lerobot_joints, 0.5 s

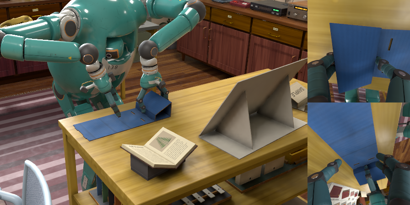R joints 33 95 -12 134 98 -61 -97, 374 -246 73, 10 40 -91, -84 53 14, 83, tips 0 -50 146, 12 49 146, -12 49 147. L joints 123 21 -95 92 -84 76 -9, 415 -81 30, 3 10 -99, -24 -97 -11, 71, tips 0 46 145, 12 -42 146, -12 -42 146. Torso joints 387. Base. Camera 1357 -1132 687, -61 68 -41, 74 67 1
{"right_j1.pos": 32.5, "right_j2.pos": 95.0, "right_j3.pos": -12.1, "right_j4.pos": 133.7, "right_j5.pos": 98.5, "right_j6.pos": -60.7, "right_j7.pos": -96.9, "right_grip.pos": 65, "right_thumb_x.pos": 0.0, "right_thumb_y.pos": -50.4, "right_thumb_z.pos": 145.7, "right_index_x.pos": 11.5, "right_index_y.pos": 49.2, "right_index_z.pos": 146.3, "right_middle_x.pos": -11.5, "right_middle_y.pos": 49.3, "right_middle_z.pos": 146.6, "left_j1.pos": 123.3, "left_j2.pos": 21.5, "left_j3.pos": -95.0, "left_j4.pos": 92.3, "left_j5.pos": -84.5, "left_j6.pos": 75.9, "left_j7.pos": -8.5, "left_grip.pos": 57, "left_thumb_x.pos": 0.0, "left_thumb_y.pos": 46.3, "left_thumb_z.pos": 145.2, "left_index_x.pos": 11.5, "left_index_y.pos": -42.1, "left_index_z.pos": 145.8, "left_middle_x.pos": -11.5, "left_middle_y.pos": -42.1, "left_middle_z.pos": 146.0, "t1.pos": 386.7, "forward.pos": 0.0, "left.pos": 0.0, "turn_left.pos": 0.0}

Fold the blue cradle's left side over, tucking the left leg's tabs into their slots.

{"right_j1.pos": 20.0, "right_j2.pos": 107.6, "right_j3.pos": -4.3, "right_j4.pos": 133.6, "right_j5.pos": 105.7, "right_j6.pos": -50.7, "right_j7.pos": -94.7, "right_grip.pos": 66, "right_thumb_x.pos": 0.0, "right_thumb_y.pos": -50.0, "right_thumb_z.pos": 145.6, "right_index_x.pos": 11.5, "right_index_y.pos": 49.4, "right_index_z.pos": 146.2, "right_middle_x.pos": -11.5, "right_middle_y.pos": 49.7, "right_middle_z.pos": 146.5, "left_j1.pos": 123.1, "left_j2.pos": 23.3, "left_j3.pos": -95.5, "left_j4.pos": 93.8, "left_j5.pos": -84.8, "left_j6.pos": 75.9, "left_j7.pos": -8.8, "left_grip.pos": 45, "left_thumb_x.pos": 0.0, "left_thumb_y.pos": 34.9, "left_thumb_z.pos": 144.6, "left_index_x.pos": 11.5, "left_index_y.pos": -31.4, "left_index_z.pos": 144.6, "left_middle_x.pos": -11.5, "left_middle_y.pos": -32.5, "left_middle_z.pos": 144.6, "t1.pos": 386.6, "forward.pos": 0.0, "left.pos": -0.2, "turn_left.pos": 0.0}
